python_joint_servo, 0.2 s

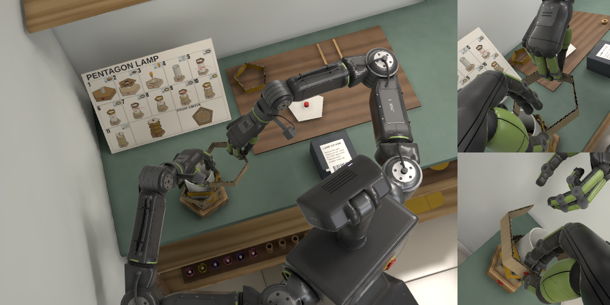R joints 96 46 -83 113 100 -55 -4, 430 -47 252, 5 10 -99, 31 94 11, 0, tips 15 39 124, 24 53 125, 7 52 125, -10 43 56, -22 42 51. L joints 91 46 -68 102 111 -72 7, 432 80 305, -27 -20 -94, -54 84 -2, 31, tips 15 -24 124, 24 -69 125, 6 -71 125, -10 -40 66, -21 -39 59. Torso joints 385. Base. Camera -182 429 1740, 38 -27 -88, -71 -70 -9
right.servo_j([1.674, 0.798, -1.452, 1.976, 1.750, -0.959, -0.074])
right.gripper.move(0.000)
right.move_thumb(0.015, 0.039, 0.124)
right.move_index(0.024, 0.053, 0.125)
right.move_middle(0.007, 0.052, 0.125)
right.move_ring(-0.010, 0.043, 0.056)
right.move_little(-0.022, 0.042, 0.051)
left.servo_j([1.582, 0.796, -1.188, 1.785, 1.943, -1.262, 0.122])
left.gripper.move(0.031)
left.move_thumb(0.015, -0.024, 0.124)
left.move_index(0.024, -0.069, 0.125)
left.move_middle(0.006, -0.071, 0.125)
left.move_ring(-0.010, -0.040, 0.066)
left.move_little(-0.021, -0.039, 0.059)
torso.move(0.385)
base.move(0.000, 0.000, 0.000)

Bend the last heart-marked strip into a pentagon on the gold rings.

right.move_thumb(0.016, 0.054, 0.118)
right.move_index(0.022, 0.047, 0.123)
right.move_middle(0.006, 0.044, 0.121)
right.move_little(-0.021, 0.041, 0.051)
left.servo_j([1.527, 0.895, -1.204, 1.944, 1.837, -1.095, 0.373])
left.gripper.move(0.027)
left.move_thumb(0.015, -0.026, 0.124)
left.move_index(0.024, -0.066, 0.125)
left.move_middle(0.006, -0.068, 0.125)
left.move_ring(-0.010, -0.040, 0.065)
